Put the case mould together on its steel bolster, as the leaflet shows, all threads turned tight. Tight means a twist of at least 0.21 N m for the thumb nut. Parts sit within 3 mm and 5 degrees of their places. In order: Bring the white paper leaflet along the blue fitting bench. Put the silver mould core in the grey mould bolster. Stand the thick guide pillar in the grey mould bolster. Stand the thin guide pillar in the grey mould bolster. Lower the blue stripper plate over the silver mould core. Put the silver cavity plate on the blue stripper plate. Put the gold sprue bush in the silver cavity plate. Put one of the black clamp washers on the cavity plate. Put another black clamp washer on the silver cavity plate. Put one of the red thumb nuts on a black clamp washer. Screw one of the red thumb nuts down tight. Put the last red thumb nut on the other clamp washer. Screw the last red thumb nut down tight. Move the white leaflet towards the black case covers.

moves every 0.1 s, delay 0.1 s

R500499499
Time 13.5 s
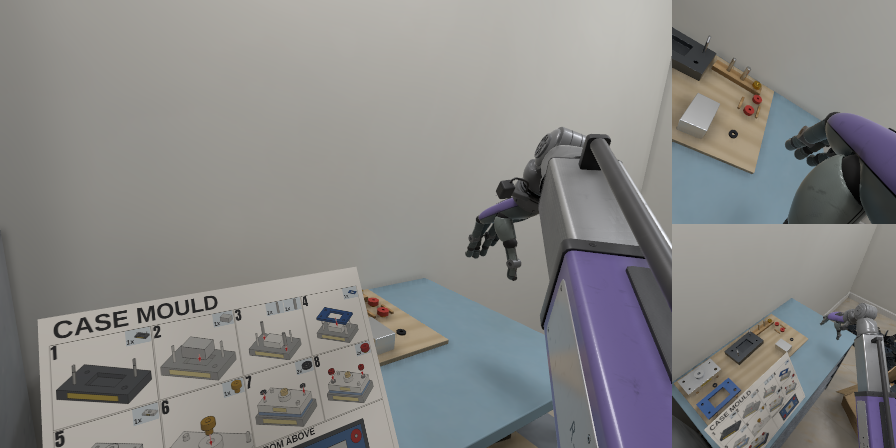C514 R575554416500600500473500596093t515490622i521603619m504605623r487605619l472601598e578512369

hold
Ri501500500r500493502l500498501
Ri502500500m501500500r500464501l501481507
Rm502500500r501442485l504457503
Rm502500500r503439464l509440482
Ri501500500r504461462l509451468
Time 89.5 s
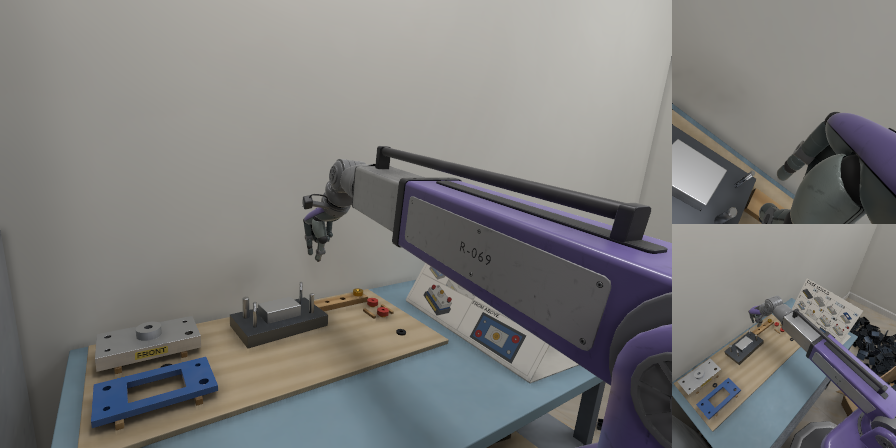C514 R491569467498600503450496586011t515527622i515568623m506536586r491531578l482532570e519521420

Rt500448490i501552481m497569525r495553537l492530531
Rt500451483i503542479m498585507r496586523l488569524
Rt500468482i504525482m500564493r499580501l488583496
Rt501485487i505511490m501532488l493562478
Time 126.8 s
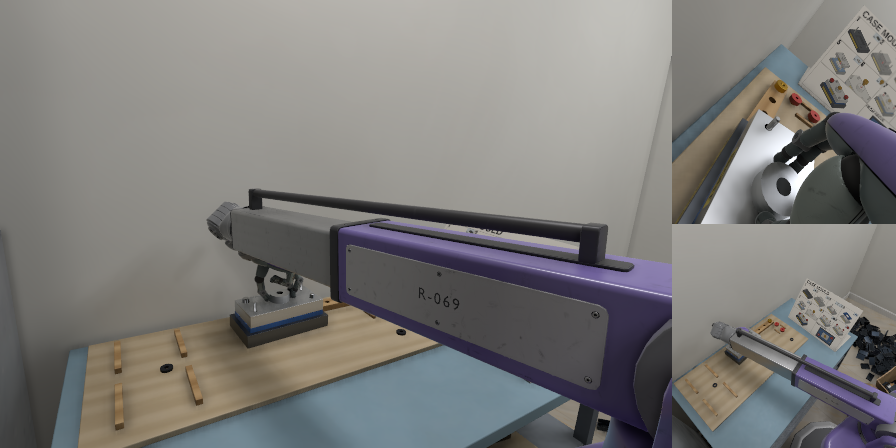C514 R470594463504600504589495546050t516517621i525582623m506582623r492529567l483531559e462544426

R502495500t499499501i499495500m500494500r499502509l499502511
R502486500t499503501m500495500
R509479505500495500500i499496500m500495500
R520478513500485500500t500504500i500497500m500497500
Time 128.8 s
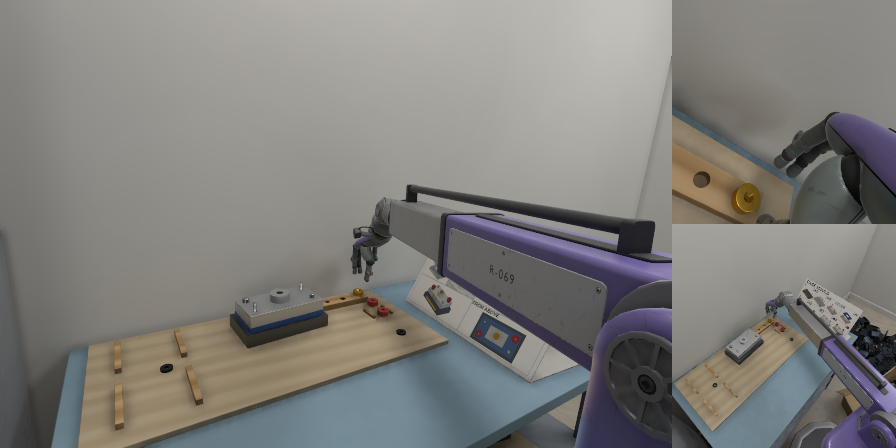C514 R523596505500600500460500592044t515518622i524577623m506577623r491531579l481532571e542542456

hold
R501499499
hold
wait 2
R497507499t500504500i500496500m500496500
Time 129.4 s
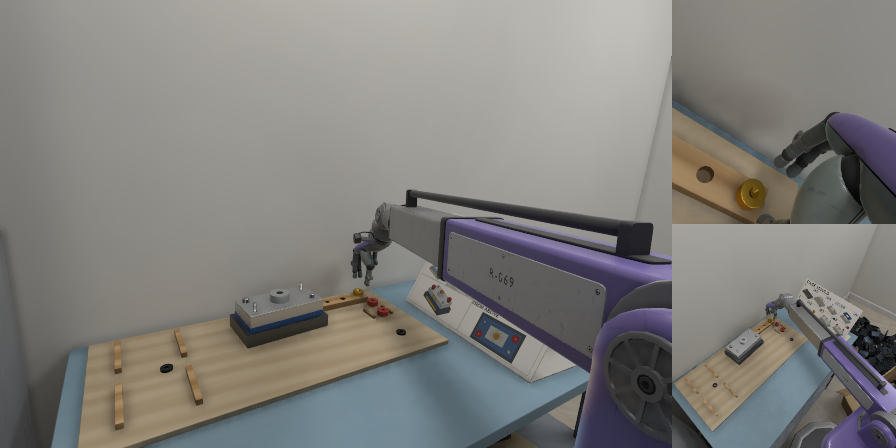C514 R524598505500600500461500592044t515518622i524577623m506577623r491531579l481532571e542545456

R494515499t500505500i500495500m500495500
R495519499i500495500m500495500
R498517499t500504500i500494500m500495500
R499512499t500503500i500495500m500495500
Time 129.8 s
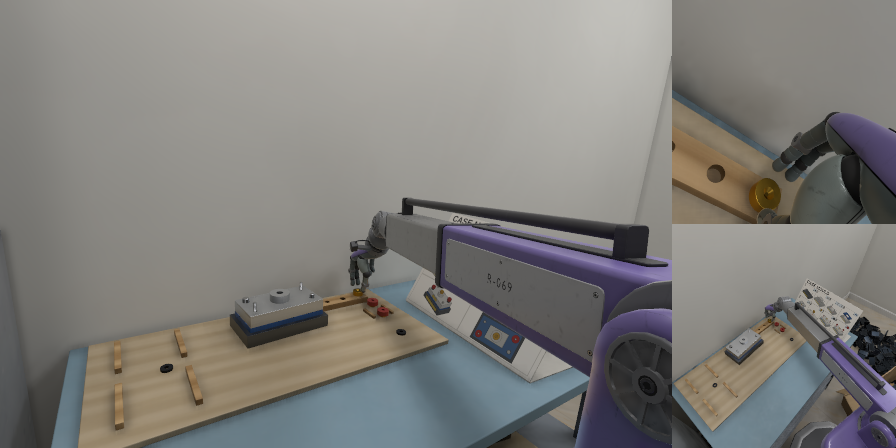C514 R522604505500600500461500592035t515522622i524572623m506572623r491531579l481532571e540550456

R500509499t500503500i500494500m500495500
Rt500504500i500494500m500495500
Rt500504500i500494500m500495500
Rt500499500i500499500m500495500
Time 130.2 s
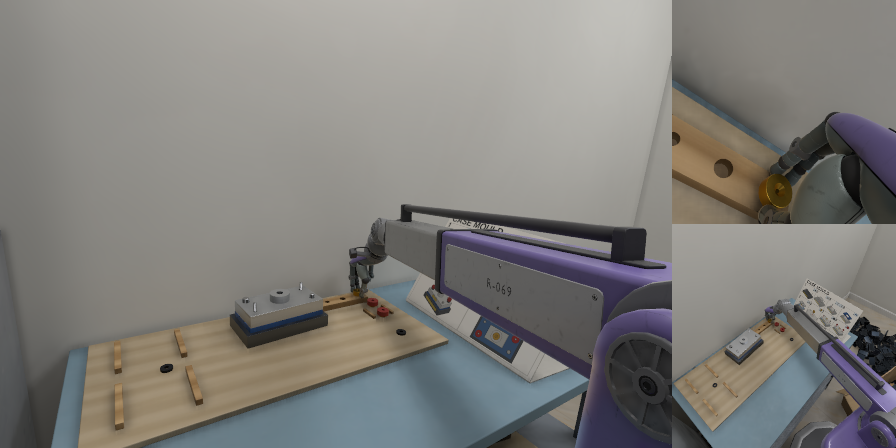C514 R521608505500600500461500592026t515525622i524566623m506566623r491531579l481532571e540554456

Rt500502500i500497500m500499500
Rt500508498i499495499m500498499r500500498l501500499
Rt501514496i499492498m500495497r500499496l502499496
Rt501515495m500494497
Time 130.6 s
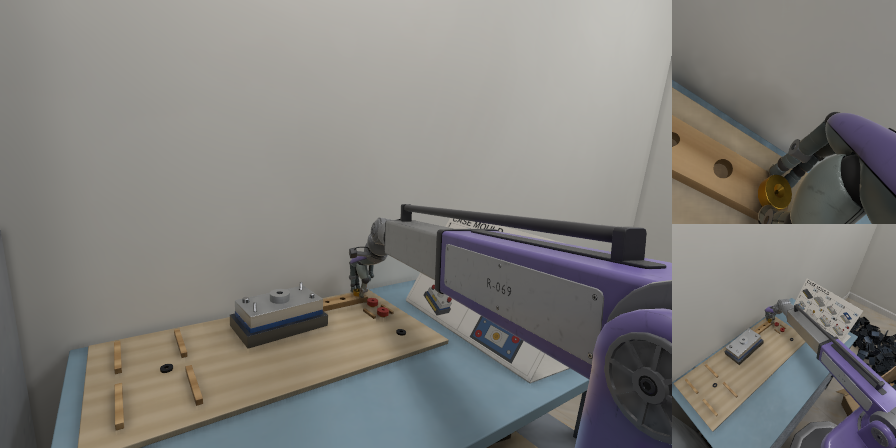C514 R521608505500600500461500592024t515526622i524565623m506565623r491531578l482532570e540554456

Rt502515496i499491498m500493497r500499496l502500496
Rr500499496l502500496
Rr500499496l502500496
Ri498491498r500499496l501499496
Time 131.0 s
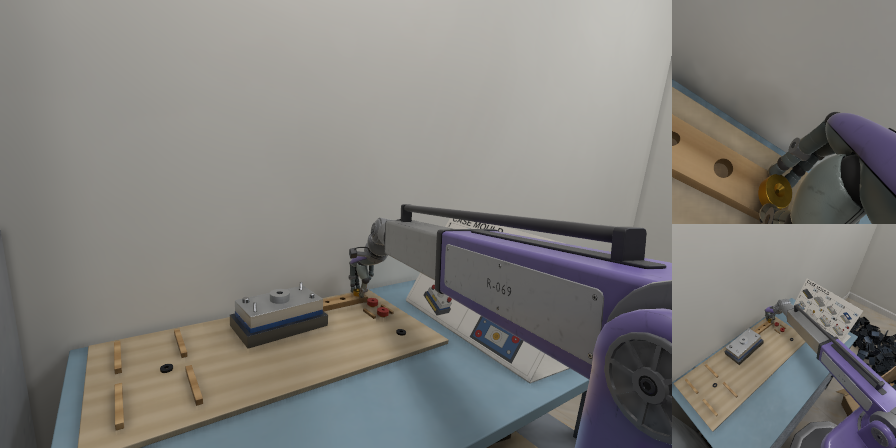C514 R522608505500600500461500592023t515527622i525564623m506565623r492530573l483531564e540554456

R501496499t502515495r500499496l501499496
R501491499t502516495i498490498m499492497r500499496l500499496
R501484499r500499496l500500497
R500477499r500499496
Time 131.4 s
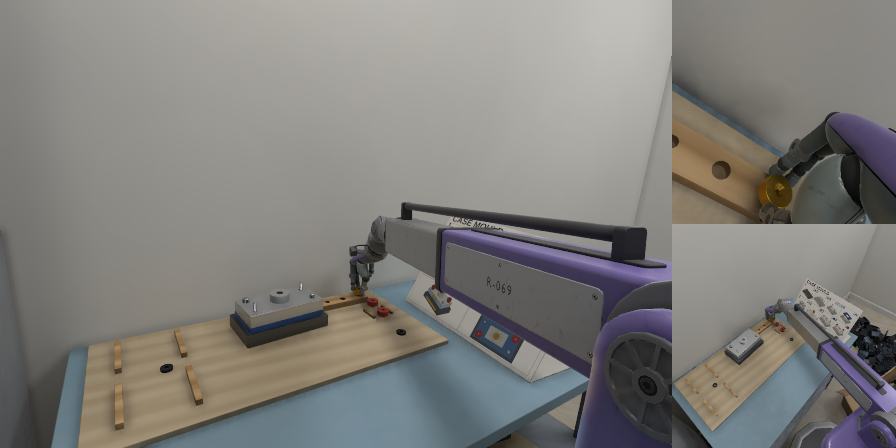C514 R522606505500600500461500592023t515527622i524564623m506564623r492528569l484530559e540553456

R499469498
R497459497t503516495i498491498m500493498r500500497l500501499
R490458491
R480462482
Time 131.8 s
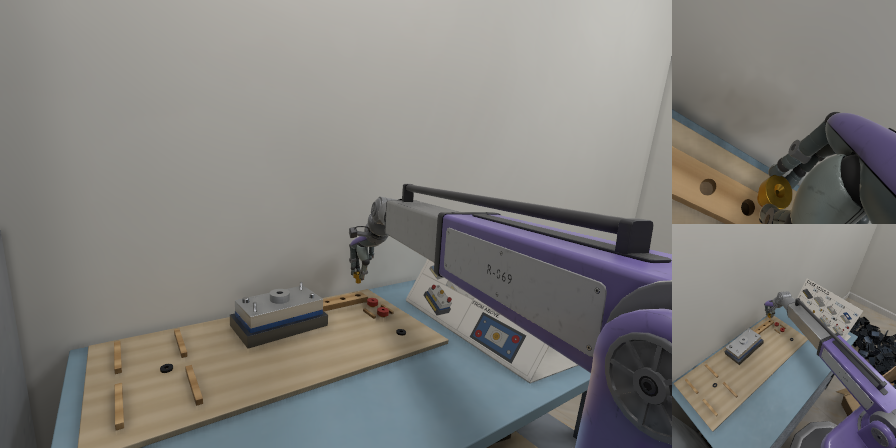C514 R520592504500600500461500592023t515526622i524564623m506564623r492528566l483531557e540542455

R471473474500501500500r500501497
R464486469
R462494468
R461498467499501501500
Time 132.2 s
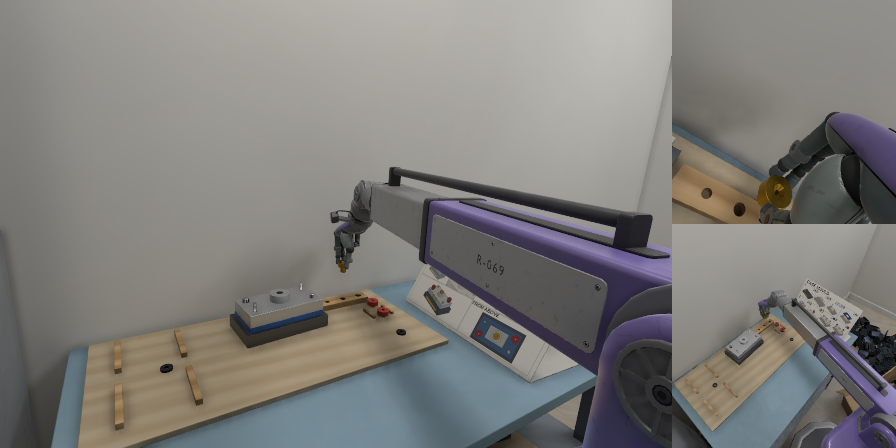C514 R507583493501600500462500592023t515526622i524564623m506564623r492529564l483531556e530532446

R461498466
R461499466500501500500
R461499466
R460499466
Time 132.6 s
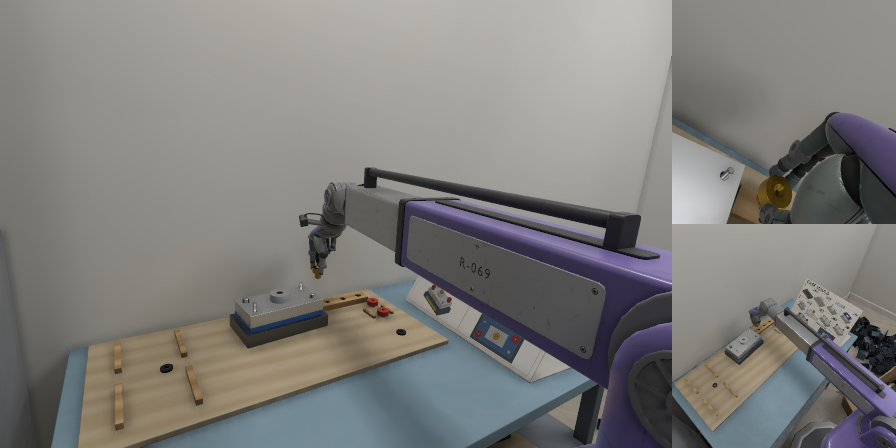C514 R491583479500600500463500593023t516526622i524564623m506564623r492529564l483531556e516532433

R462498468
R466498470500501500500
R473500475
R481503482
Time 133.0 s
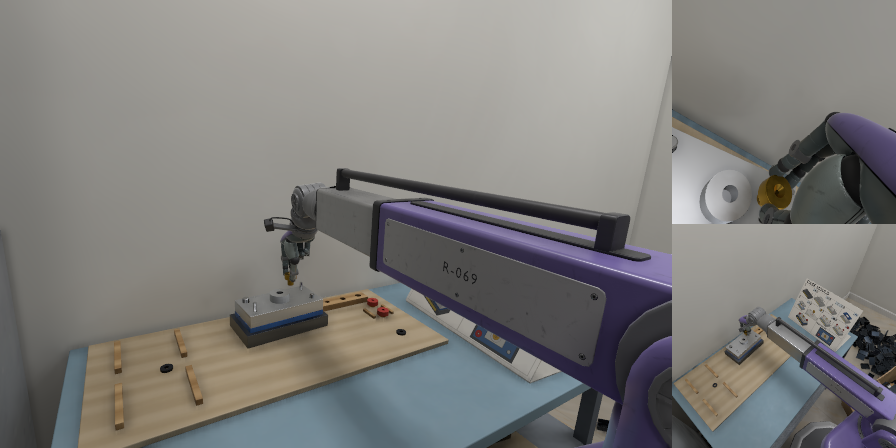C514 R475583467501600501464500593023t516526622i524564623m506564623r492529564l483531556e502532421

R490503490499500501500
R497501496
hold
hold
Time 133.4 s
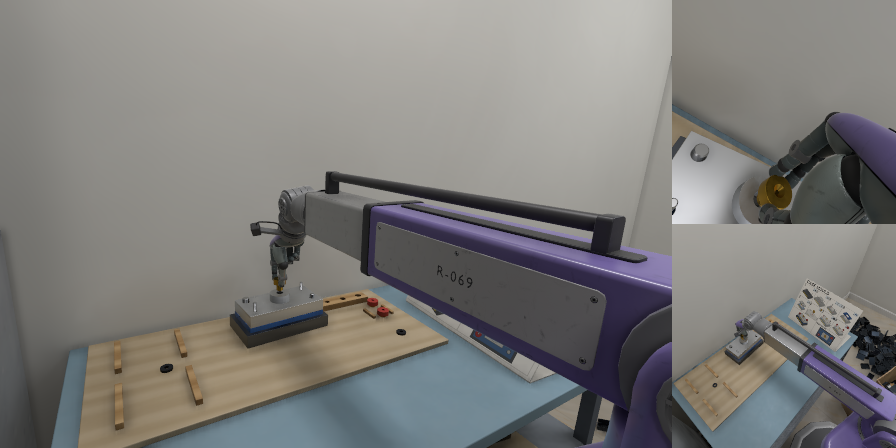C514 R471584463500600500464500593023t516526622i524564623m506564623r492529564l483531556e497533417

Rt501516495
R501500500
R500502501
R500504500
R501504500
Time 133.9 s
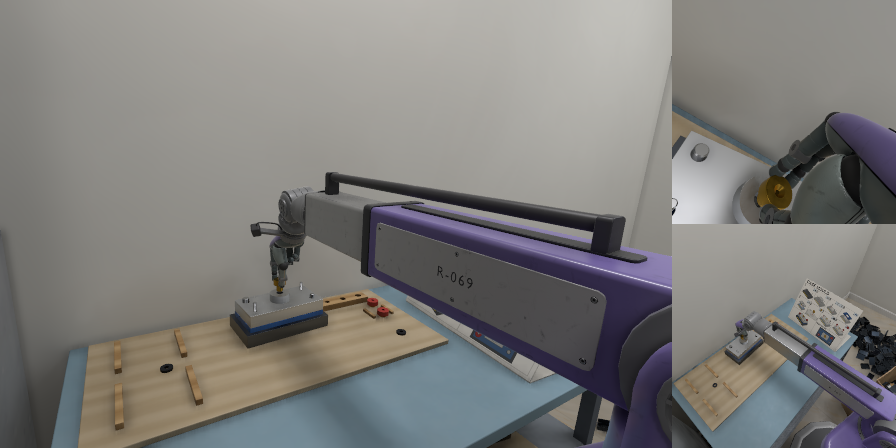C514 R470585463500600500464500593023t515526622i524564623m506564623r492529564l483531556e497534417

R501503499
R502503499
R502504499
R501505499
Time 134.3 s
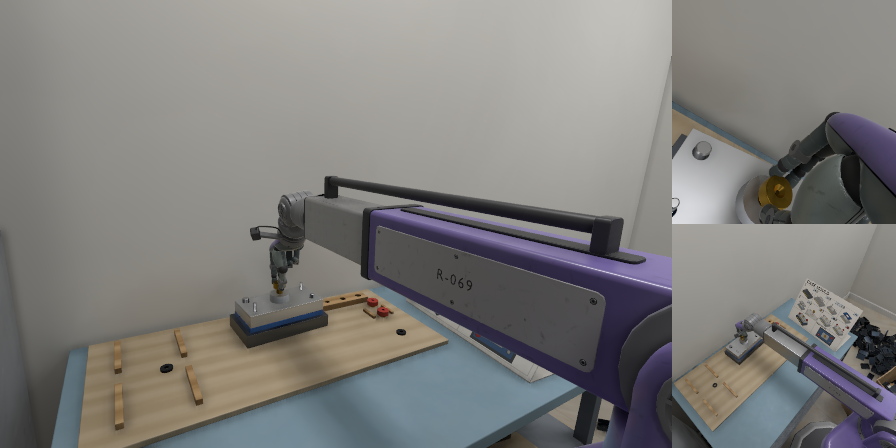C514 R470587463500600500464500593023t515526622i524564623m506564623r492529564l483531556e497536417

R501504499
R501503499
R501503499
R501503500
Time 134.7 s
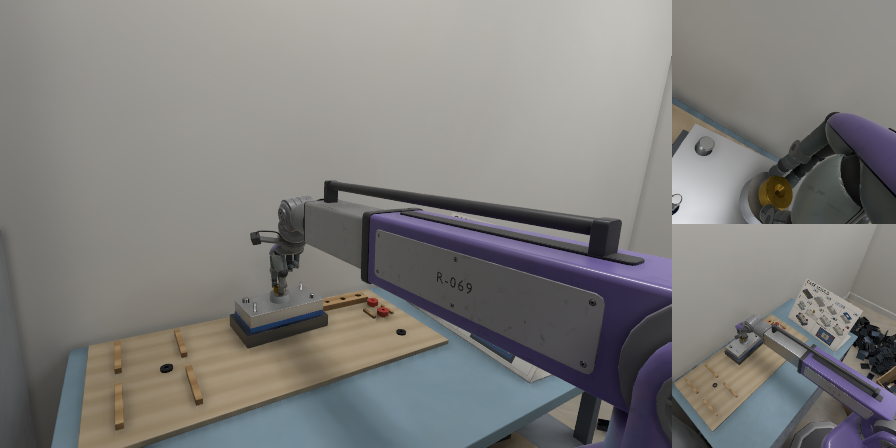C514 R470589463500600500464500593023t514526622i524564623m506564623r492529564l483531556e497538417

R501502500
hold
R501499500
hold
R501499499
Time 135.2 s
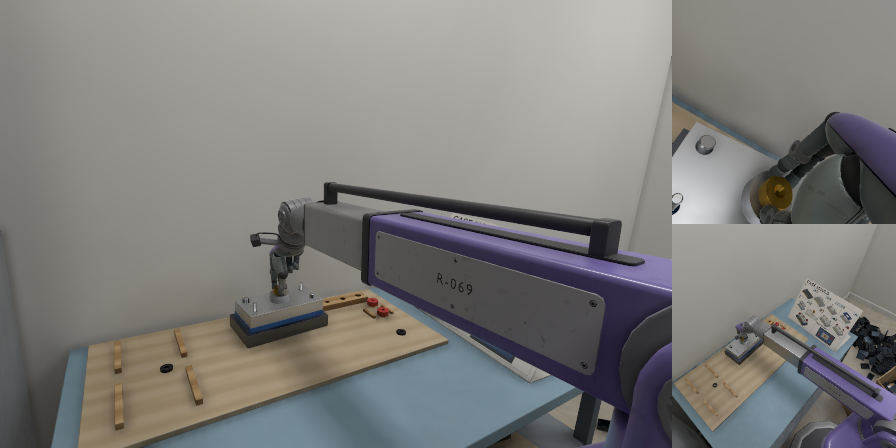C514 R470590464500600500464500593023t514526622i524563623m506563623r492529564l483531556e497538418

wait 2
Rt504517495i499492498
Rt503513497i499494499m500495498
Rt501504499i500498499m500498499r500500499
R501498499t499500500i500501500m500501500r500500501
R501495499t500499500r499500500
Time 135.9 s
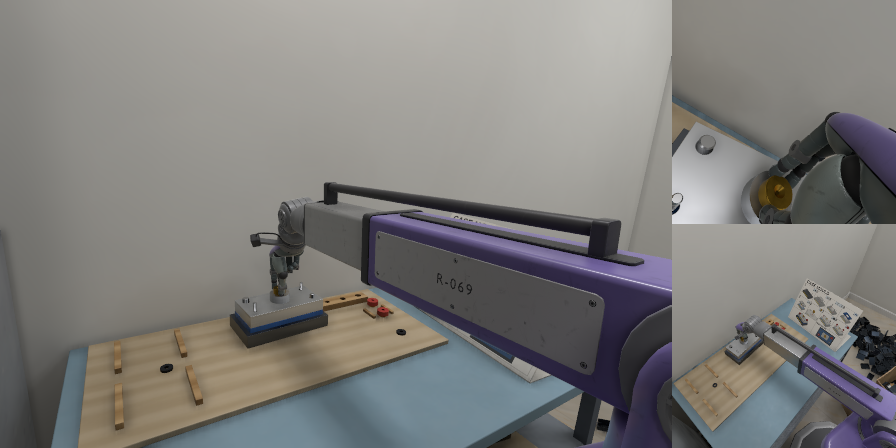C514 R470590463500600500464500593023t515526622i524564623m506564623r492529564l483531556e497538417

R501492499i500501500m500501500r500500499
R502490499t500499500m500501500r500500499
R502490500t500497500i500503500m500503500
Rt500494500i500508500m500508500r500500503l500500503
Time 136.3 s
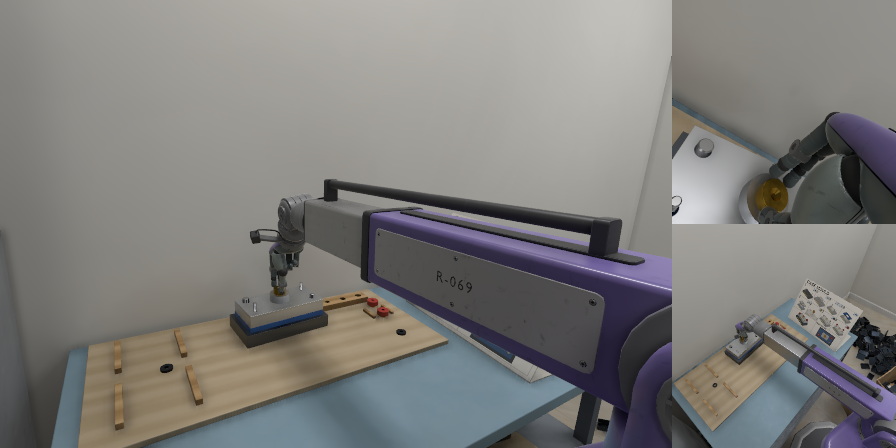C514 R470588463500600500464500593026t514524622i524565623m506566623r492529565l483531557e497536417

R501497499i500510500m500509500r500501507l500500504
Rt501497500r499501505l500500509
Rt501500500
Rr500501503l500500506
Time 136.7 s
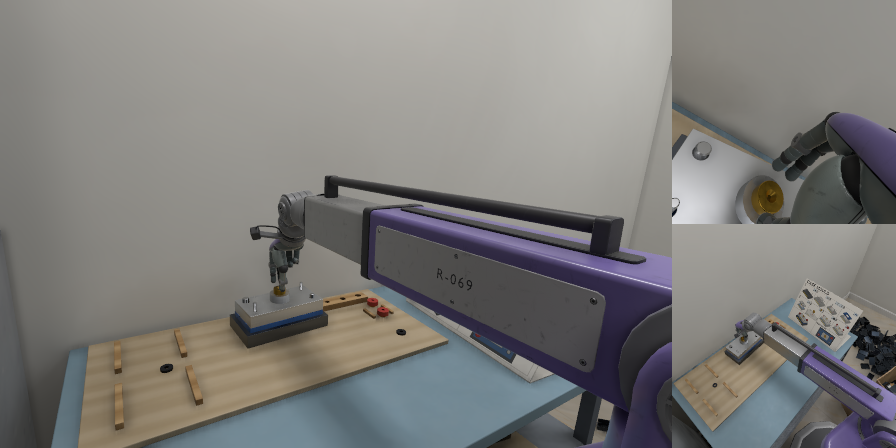C514 R470586463500600500464500593041t514519622i524574623m506574623r492529570l483531561e497535417

Ri499502500r500500502
Rt500494501i498508500m500492497l500500502
Rt500483501i496518498m499479489r500500501l500500502
Rt500475500i495524496m500466473r500501502l500501502
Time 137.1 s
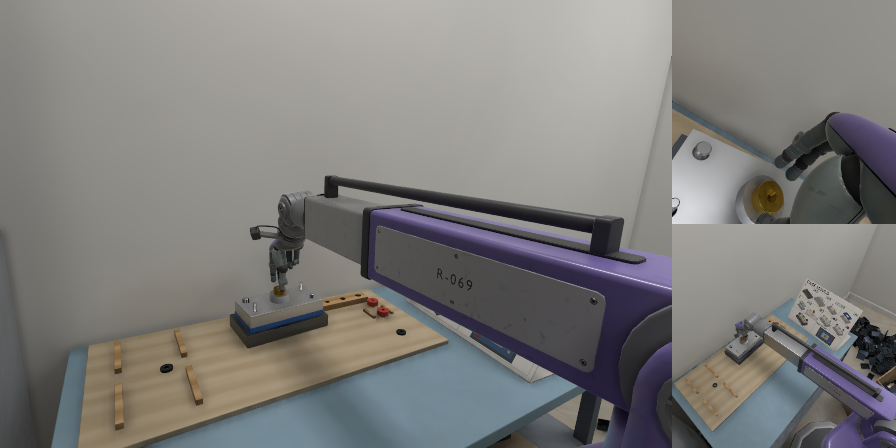C514 R470586463500600500464500593044t515516623i523580623m506571621r492530574l482531566e497535417

Rt500477499i494520495m500473472r500501503l500501502
Rm501484480l500501502
Rm501494491l500501502
Ri499501500m501496493l500501503
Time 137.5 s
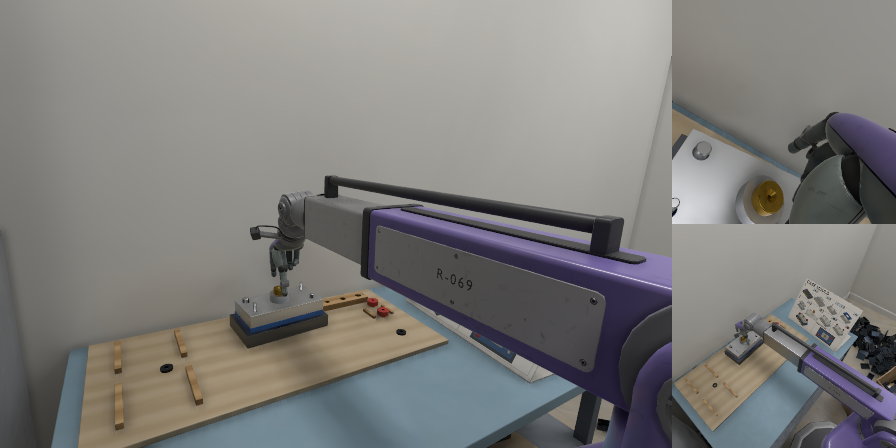C514 R470586463500600500464500593065t515491622i516603618m506539593r492531577l482531569e497535417

Rm500498495r500500501l500501502
hold
R513501499t500504500i500497501
R534504499500501500500t500507500i499494502
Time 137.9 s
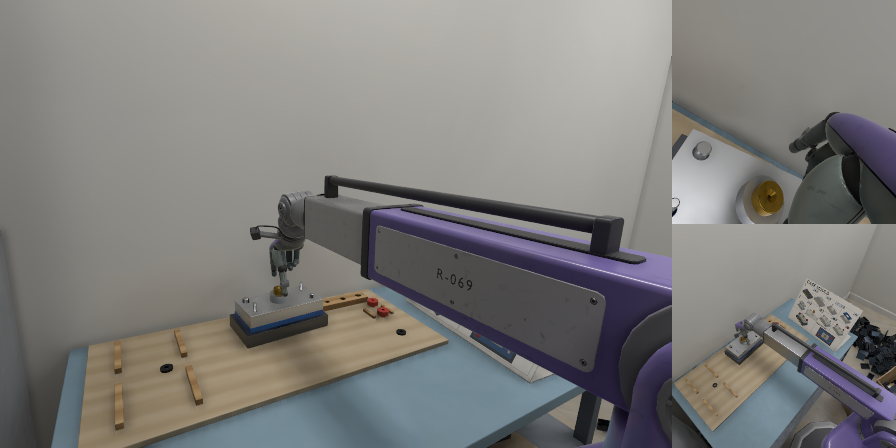C514 R471587463500600500464500593065t515490622i516603619m506536587r492531578l482532570e497535417

R550506498t500510500i499491503
R554507497500501500500t500510500i500491503
R554507497t500510496i500491499
R553506498500501500500t500511489i500490492
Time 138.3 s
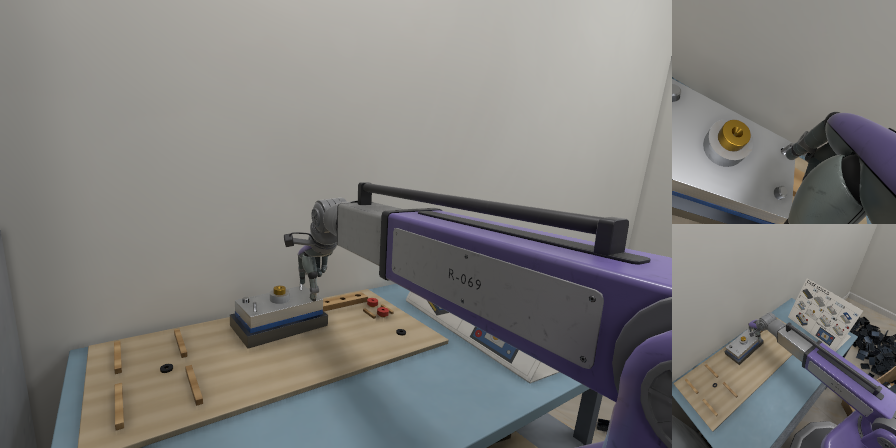C514 R490590463500600500465500594049t515502622i515593621m506536587r492531578l482532571e512538415

R554507498t500510487i500489486
R555508497500501500500t501509489i501490486
R554507497t501509493i502490491
R554507497500501499500t501506496i501494496
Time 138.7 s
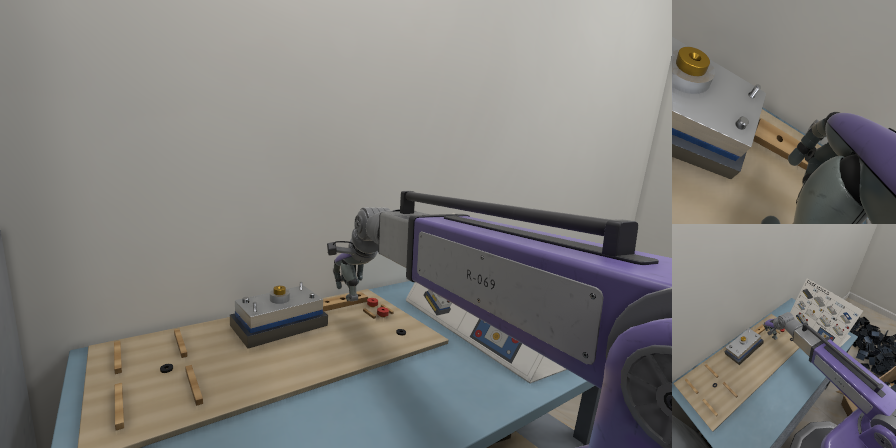C514 R513593462499600500466500594028t516515608i516580608m506536587r492531578l482532571e531540413

R553507498500502499500t501505497
R554507498t500504498i500497500
R551511498t500502500i500497499m500500499r500500499
R546517498500501500500t500504499i501494498m500499497r500500497l501500498
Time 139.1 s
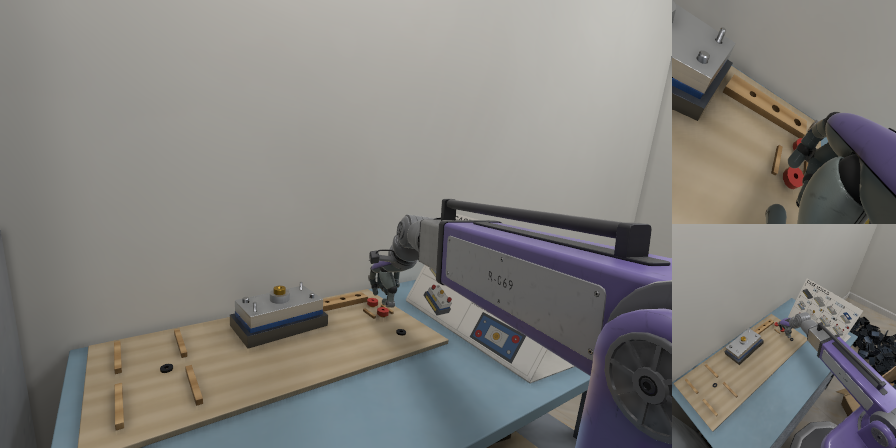C514 R535596461500600500468500595019t517521605i517574606m506536587r492531578l482532571e549543411

R533522498t500500499i500499500m501500500r499500500l501500500
R517527498t500503499i500497499m501500500r500500499l501500500
R505522499t500500499i500501501m500501502r500500501l500500501
R500511500t501500500l500500501
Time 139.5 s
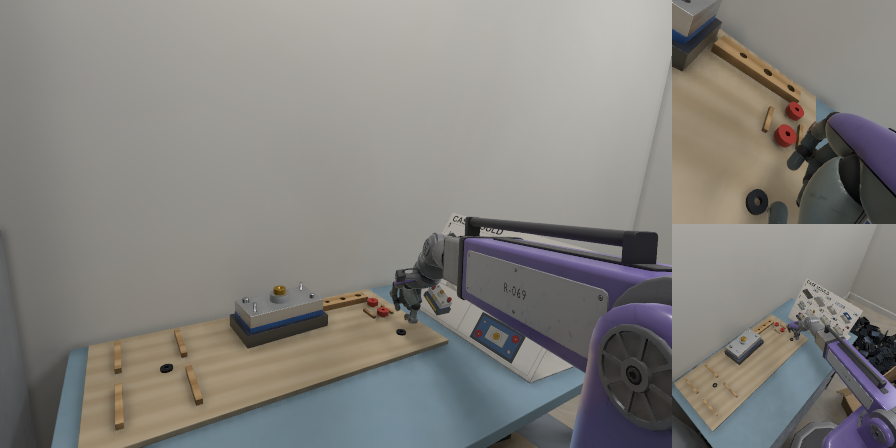C514 R546607460499600500469500595015t517524604i517571605m507536586r491531578l482532570e560551410

hold
Rt500499500
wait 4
R500500499
hold
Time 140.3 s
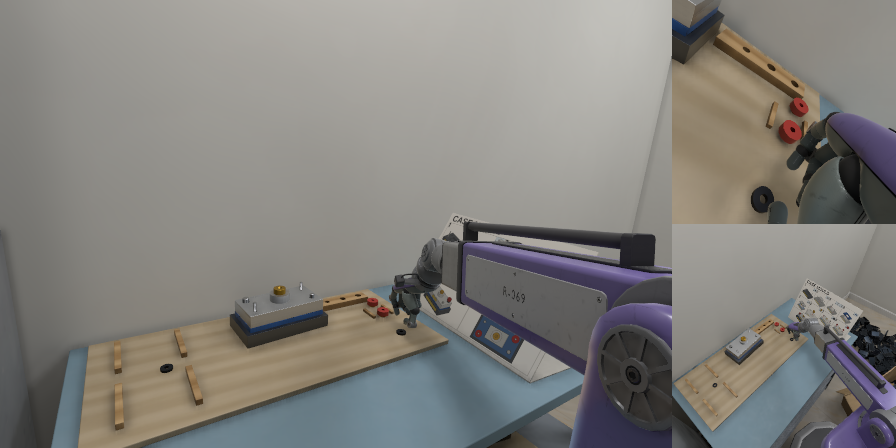C514 R546608460500600500469500595016t517523604i517572606m506536587r492531578l482532570e560553411

hold
hold
R501507499
R501515498
R501516498
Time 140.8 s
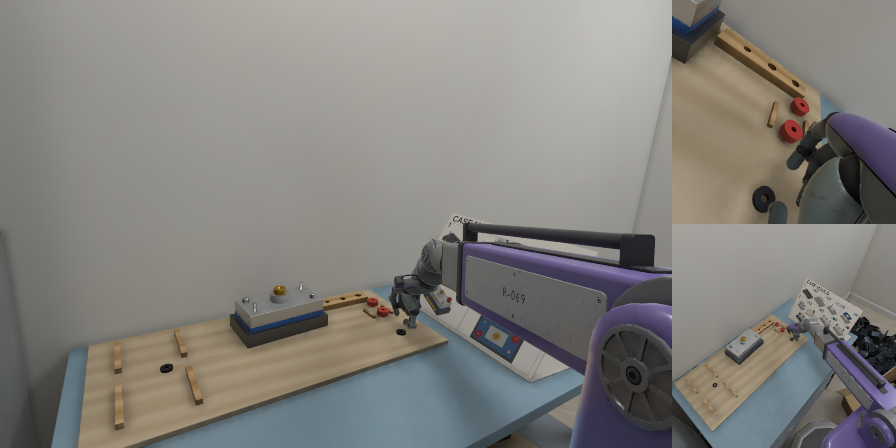C514 R546609460500600500469500595016t517523604i517572606m506536587r492531578l482532570e560554410

R501513499
R501510499
R501507499
R501504500
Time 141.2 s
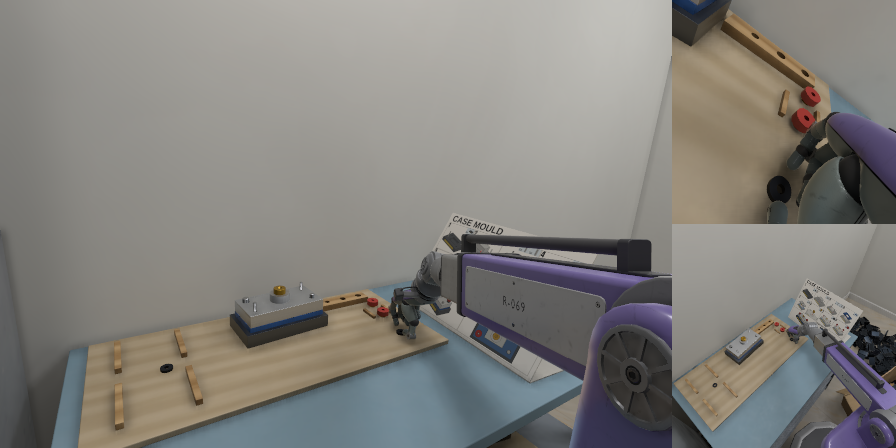C514 R546615460500600500469500595016t517523604i517572606m506536587r492531578l482532570e560559410

hold
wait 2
Rt500503500i500497500
Rt500505500i500495500
hold
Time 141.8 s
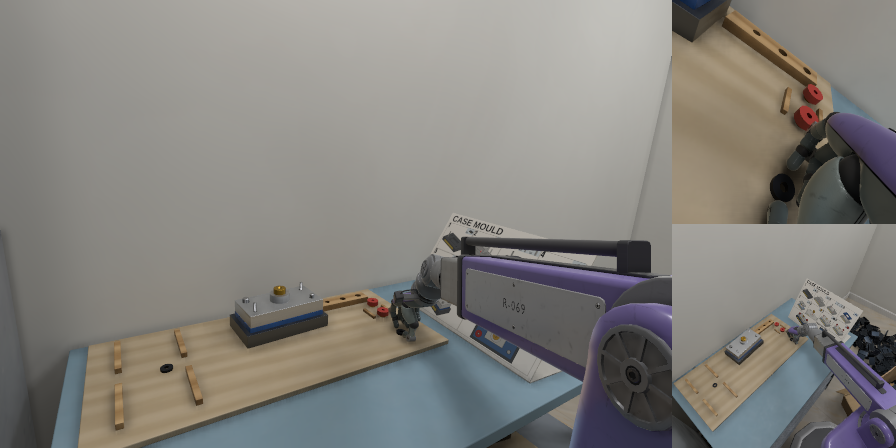C514 R546616460500600500469500595015t517524604i517571605m506536587r492531578l482532570e560560410

Rt501504500i501495500
Ri501495500
R500500499
Rt500502500i500495499
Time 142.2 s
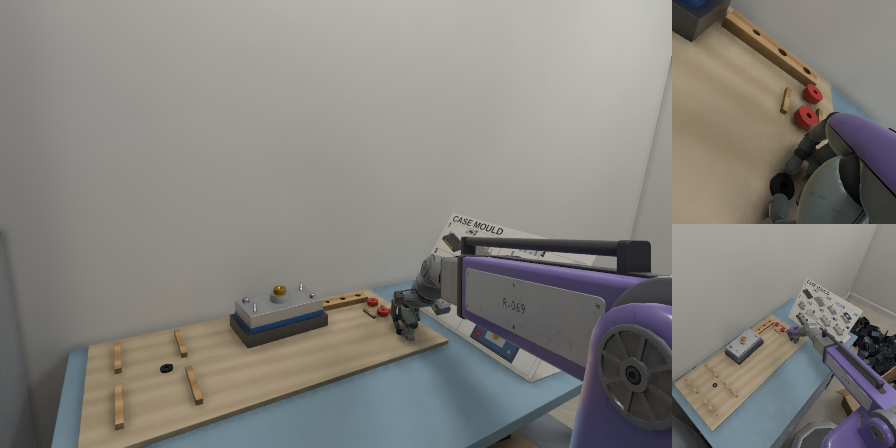C514 R546617460500600500469500595007t518529604i518566605m506536587r492531578l482532570e560560410

Rt500503500i501495499
Rt500499499i500498499
Rt500502498i500496498m500499498r500500497l501500498
Ri500497498m500498496r500499496l501500497
R501500499t500505499i500496499m500498496r500499496l501499496
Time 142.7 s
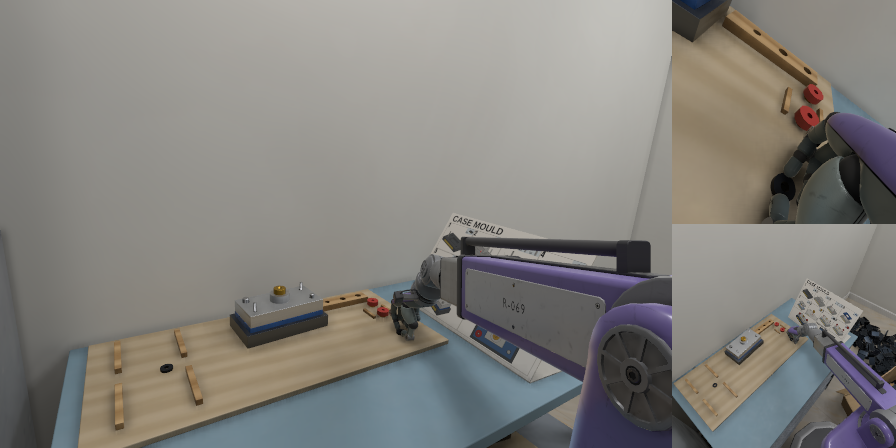C514 R546617460500600500469500595005t518529604i518563604m506536586r492531577l482532569e560560410

Rm500498496r500499496l501499496
Ri501496499m500498496r500499496l501499496
Rt500504498i501495498m500498496r500499496l501500496
Rt500505497m500499496r500499496
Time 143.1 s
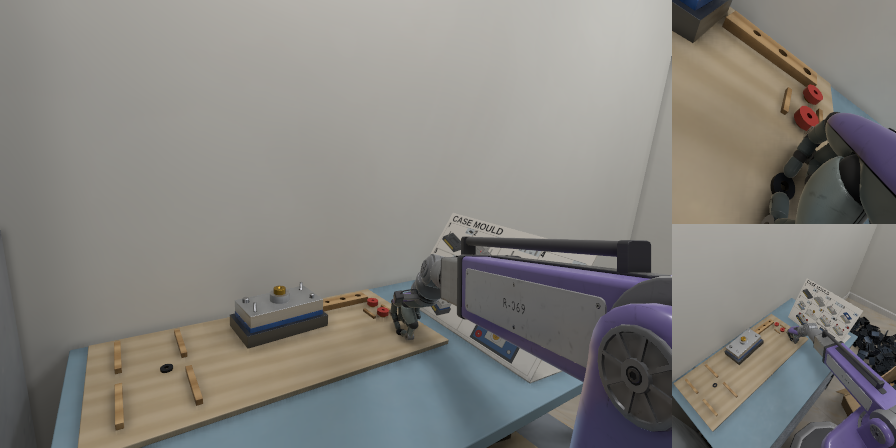C514 R546616460500600500469500595003t518530605i518562604m506533581r492530572l483531564e560560410

Ri501494497m500499496r500499496l501500498
Rt500506497i501493497r500500496l501500498
Rt500506496i501492496m500500497l501500498
Rt500507496m500500497r500500497
R500498500i502491496m500500497r500500496l501500498
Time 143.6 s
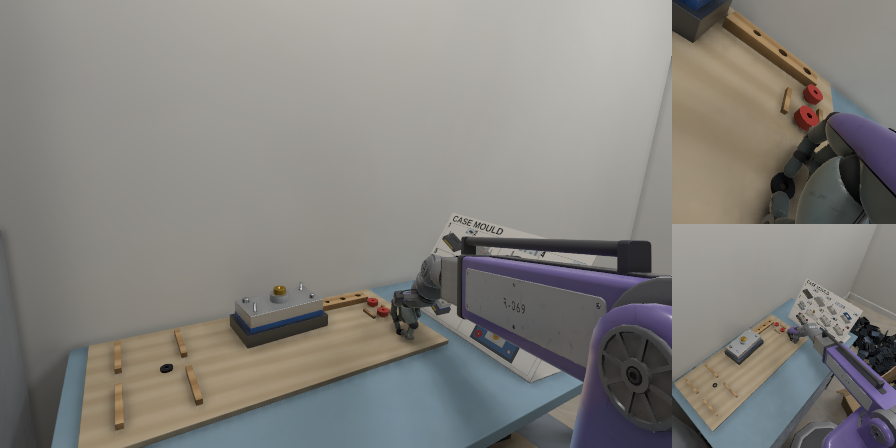C514 R546616460500600500469500595002t518531605i518562604m507532576r492529568l483531560e560560410

R500493500t501508495m500500497
R501488500
R501484500i501490495m500500497r499500497l500500499
R500475500
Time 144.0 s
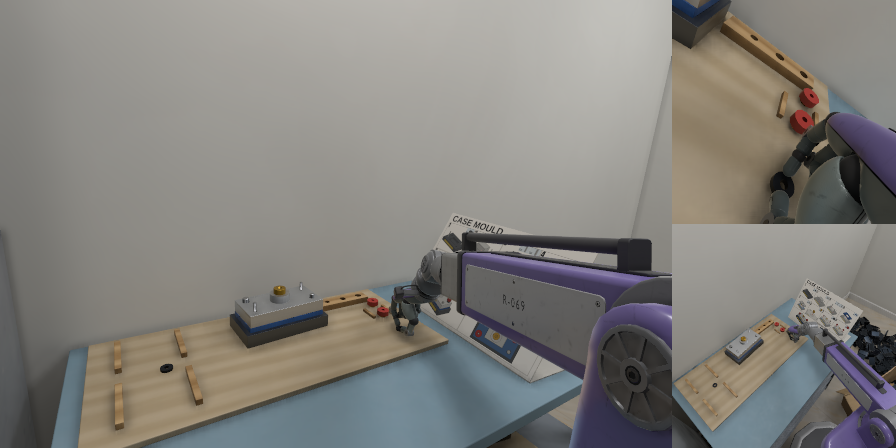C514 R546613460500600500469500595001t519531604i519563605m507532572r492529565l483531558e560558410

R499466500
R493457502
R484455505
R469464511499502501500
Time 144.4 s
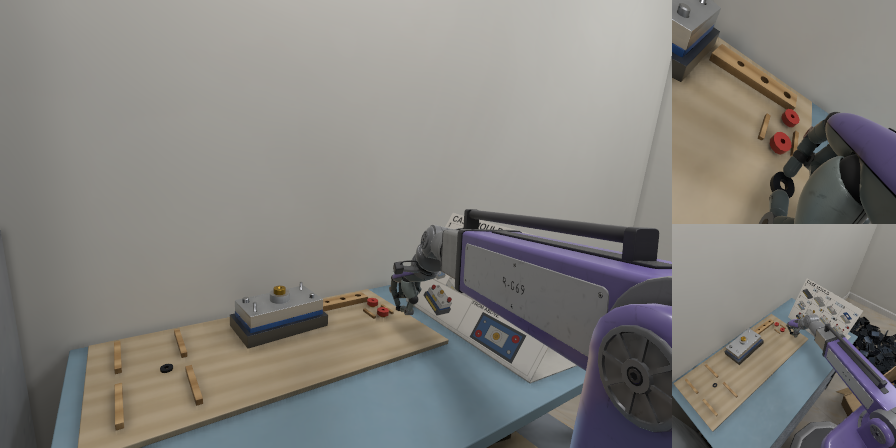C514 R544598461500600500469500595001t519532604i518563605m507532571r492529564l483531557e559547410

R457477515499503502500t499507496i502489493m500500499
R451490517499504502500
R449497517500503502500
R448499518500503502500
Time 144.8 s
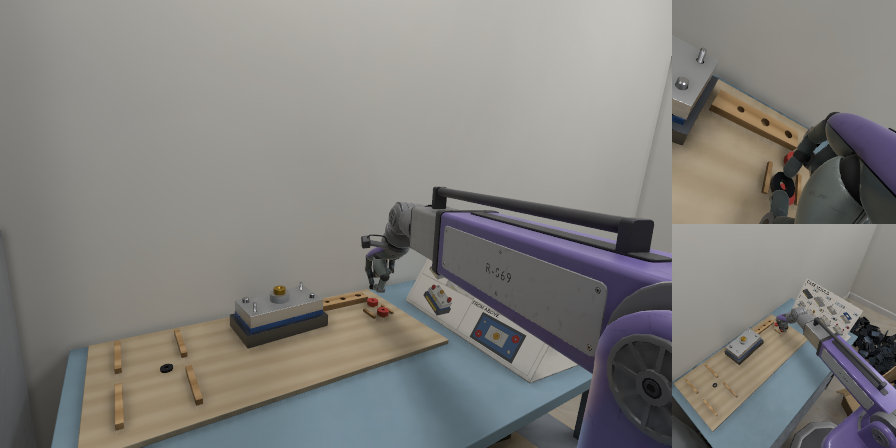C514 R526590467498600499473501596001t519531604i518563605m507532570r492529564l483531557e546538416

R449499517500503503500
R449499517500503503500
R450499517500503503500
R451499517500503502500
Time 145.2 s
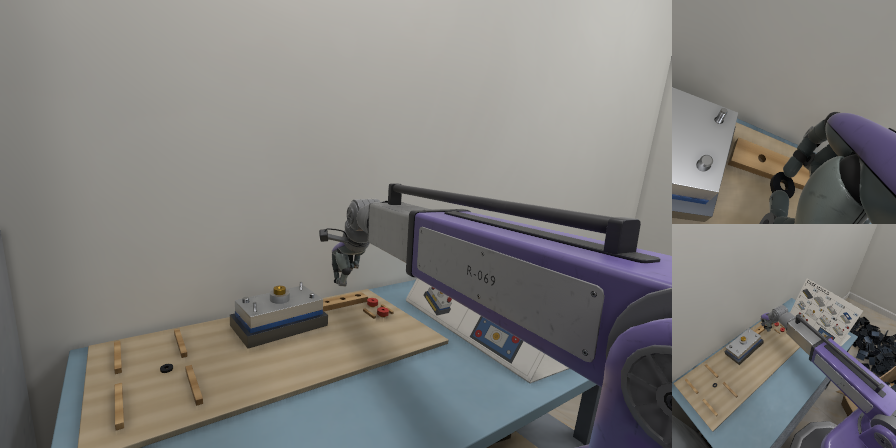C514 R504590475495600498477501597001t518531604i518563605m507532570r492529564l483531557e527539424

R456500515500503502500
R467502510500502502500
R479504506
R491502503500501501500
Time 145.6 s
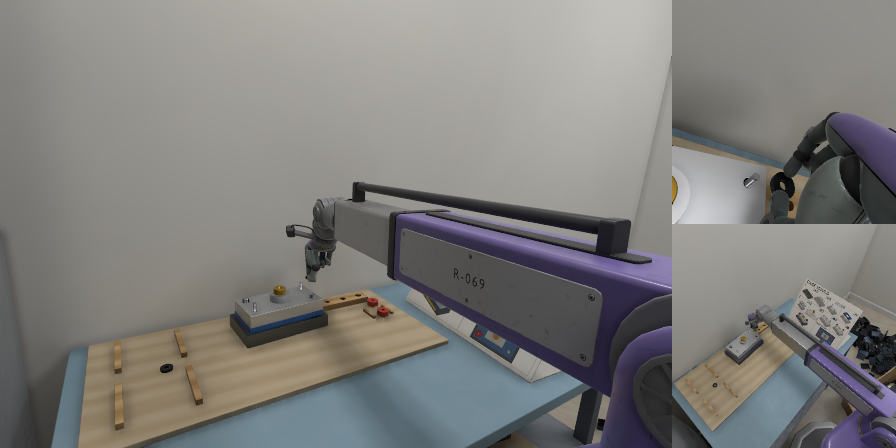C514 R487591480493600498481501598001t518531604i518563605m507532570r492529564l483531557e511539432

hold
R501499499
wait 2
R500499498
R499499497501500500500
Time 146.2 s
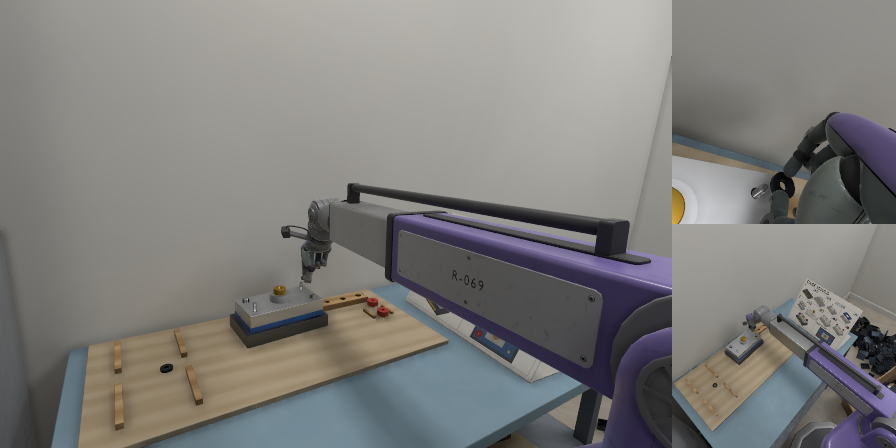C514 R485592481493600498482501598001t518531604i518563605m507532570r492529564l483531557e508540433

R497499496
R496499496501500500500
R496499496
R496499496501500500500
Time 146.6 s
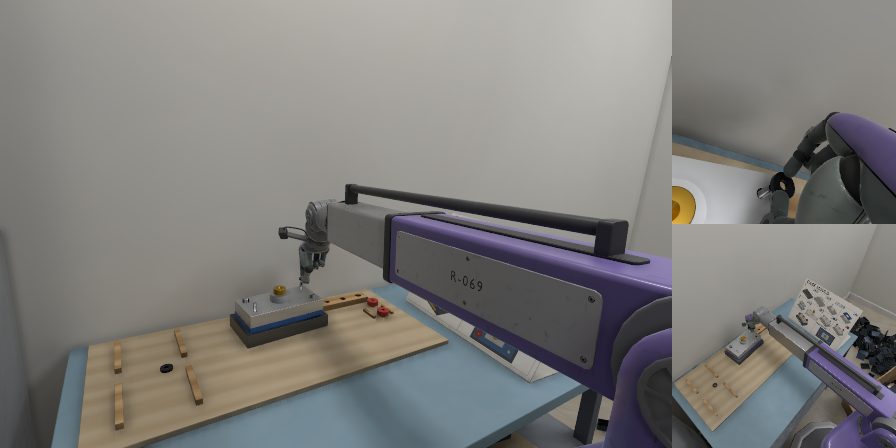C514 R484592480493600499482500598001t518531604i518563605m507532570r492529564l483531557e507541431

R498500497
R500502498t498507496
R501504499
R501504499
